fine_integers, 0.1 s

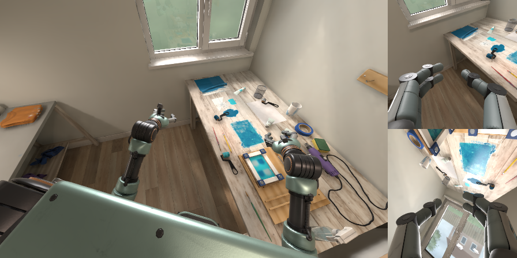R 556 -272 296, 87 -5 -48, -23 83 -51, 39, tips 0 -29 145, 12 27 146, -12 27 146. L 559 272 295, 87 5 -49, -3 -99 -17, 34, tips 0 26 145, 12 -25 146, -12 -25 146. Base. Head 14 52. Camera 125 18 787, 60 15 -79, 24 -97 0
55578,-27193,29634,-5847,20214,-4175,3937,0,-2904,14541,1151,2738,14633,-1151,2749,14638,55915,27212,29474,-25964,1715,-15159,3386,0,2597,14526,1151,-2482,14643,-1152,-2515,14641,0,0,0,2450,9068

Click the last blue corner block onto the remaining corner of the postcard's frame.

done
